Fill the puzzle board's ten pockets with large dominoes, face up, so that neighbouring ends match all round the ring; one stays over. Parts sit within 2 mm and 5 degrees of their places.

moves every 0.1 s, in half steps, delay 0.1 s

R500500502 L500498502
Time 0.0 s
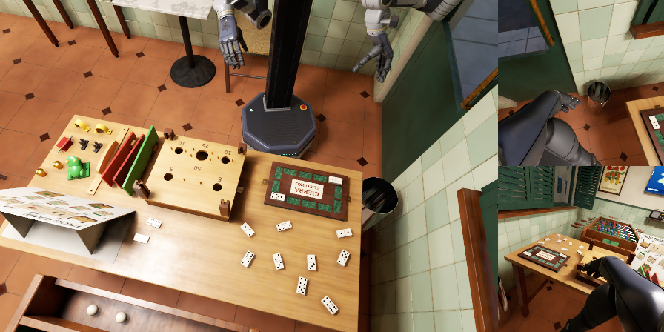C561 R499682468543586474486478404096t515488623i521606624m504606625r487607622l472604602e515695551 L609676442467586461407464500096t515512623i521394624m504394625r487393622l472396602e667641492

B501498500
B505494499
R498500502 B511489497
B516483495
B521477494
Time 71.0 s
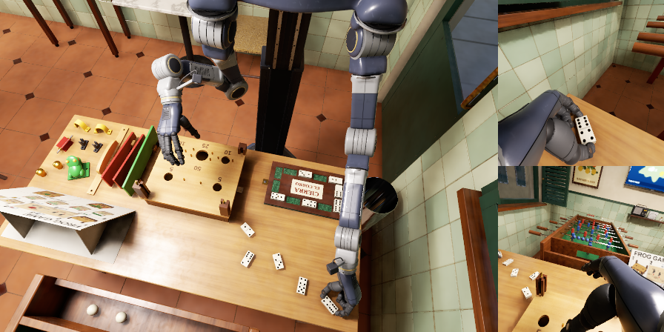C561 R459682366538586467469478407096t515488623i521606624m504606625r487607622l472604602e489695446 L571745263458584466437500578029t515485624i515425625m506456572r490459563l479461558e593685377

L496450526500494500500t501482497i502518496m500500497r500500497
L490446549500488500500m500500497l501500498
L485456577500480500500i502517497m500500497r500500497l500500498
L480470596500474500500m500500497r500500497l500500498
L476482606500472500500
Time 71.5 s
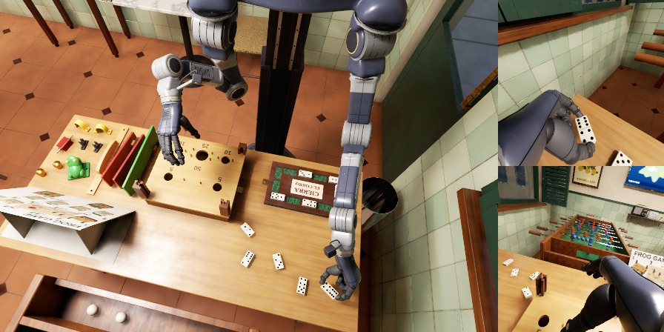C561 R459682366538586467469478407096t515488623i521606624m504606625r487607622l472604602e489695445 L568733279463584460427500568029t515485624i515425625m506456567r490459560l479460554e592693393

L476492608500470500500m500500497r500499497l500499498
L478500608500470500500
L478506606500470500500
L478516606500472500500m500499498r499499499l500499498
L479526602500474500500
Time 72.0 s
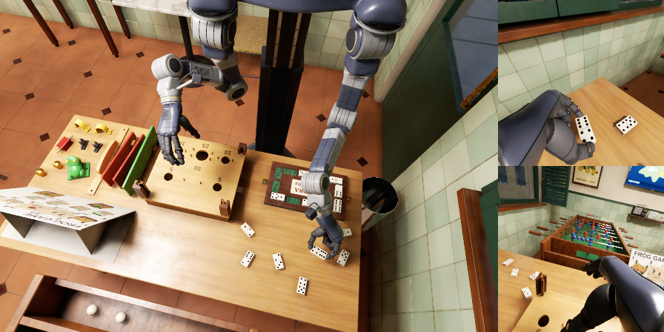C561 R459682366538586467469478407096t515488623i521606624m504606625r487607622l472604602e489695445 L562734307475584452411500545029t515485624i516425625m506456564r490458557l479459552e587698414

L482542582500478500500
L486552559500484500500
L492550533500490500500
L498540514
L501522504
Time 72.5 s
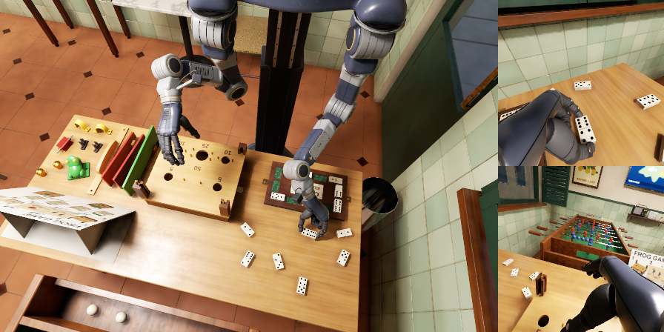C561 R459682366538586467469478407096t515488623i521606624m504606625r487607622l472604602e489695445 L559745321481584448406500533029t515485624i516425625m506455563r490458556l478458551e587698421

hold
hold
hold
L500500500t501487498i501514497r500499499
Lt500495500i500505500r500499500
Lt500501500i500499500r500501500
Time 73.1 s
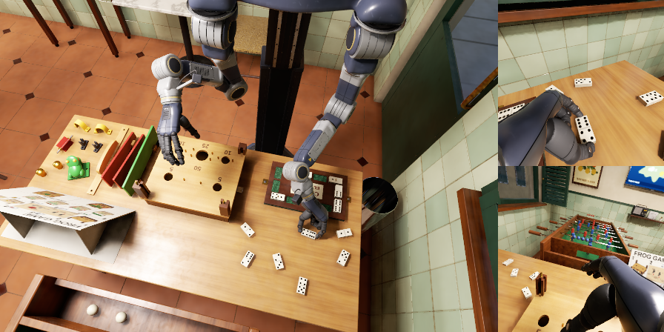C561 R459682366538586467469478407096t515488623i521606624m504606625r487607622l472604602e489695445 L559747321481584449406499533029t515485624i515425625m506455563r490457556l478458551e587698421

Lt500502500i500498500r500501500
Lt500503500i500497500
Lt500504500i500496500
Lt500508500i500490500m500501505r500501502l500501504
Lt500509500m500502507r500501506l500501503
Lt500506500m500501509l501502506
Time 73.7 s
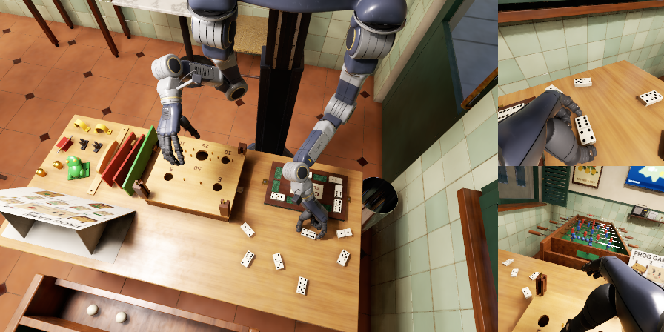C561 R459682366538586467469478407096t515488623i521606624m504606625r487607622l472604602e489695445 L559747321481584449406499533040t515492624i515416626m506456565r490459557l478459552e587698421

Lt500501500l500500503
Lm500499504r500500502l500500503
L502496502t500498500r500500502l500500502
L502490502r500500502
L502476500r500500502
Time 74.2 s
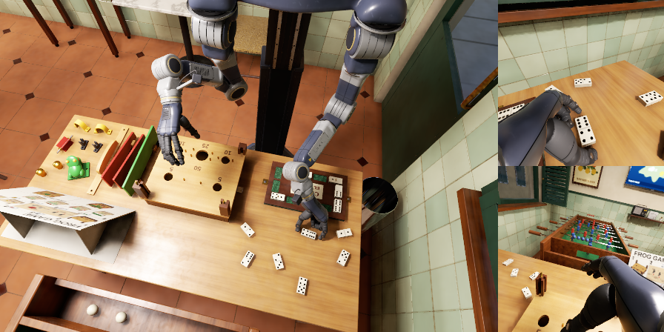C561 R459682366538586467469478407096t515488623i521606624m504606625r487607622l472604602e489695445 L559746321481584449406499533045t515494624i515413625m506456574r490459564l478460558e587698421

L507462497r500500502l500500501
L523452486502506498500
L541450470504510499500
L562462458504514499500l501501501
L574478447505516497500
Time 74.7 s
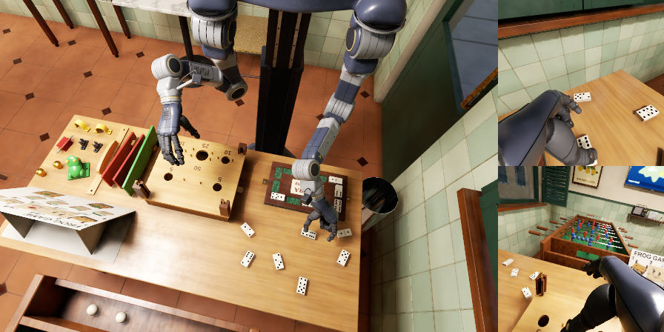C561 R459682366538586467469478407096t515488623i521606624m504606625r487607622l472604602e489695445 L568735314479585452408499540044t515494624i515413625m506456574r490459566l478460559e586698421

L576494444505516497500
L576504446505516497500
L566516454505516497500
L555528464505512497500
L532536481502506498500
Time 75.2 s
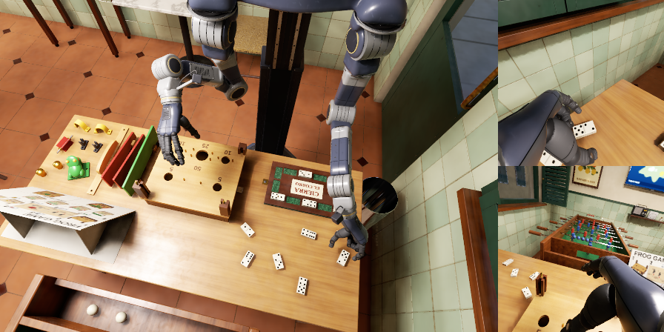C561 R459682366538586467469478407096t515488623i521606624m504606625r487607622l472604602e489695445 L586738301475588460415500552044t515494624i515413625m506456574r490459566l479461559e587698414

L511534494
L502520500
hold
hold
L497510504t500496500i500504500
